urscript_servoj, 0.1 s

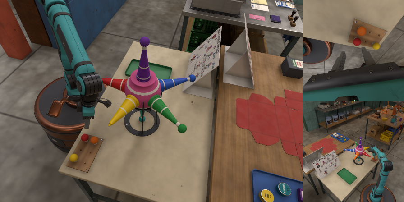R joints 80 -3 115 -17 67 111, 102 -551 136, -26 -8 -96, -5 -99 9, 49. Base. Camera 179 -1126 928, 25 59 -77, 94 -33 6
servoj([1.3885, -0.0503, 2.0040, -0.2926, 1.1703, 1.9291])
rq_move(141)
set_base([0.000, 0.000, 0.0000])

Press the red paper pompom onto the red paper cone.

servoj([1.3823, 0.0395, 1.9974, -0.3601, 1.1867, 1.9097])
set_base([0.000, 0.000, 0.0001])
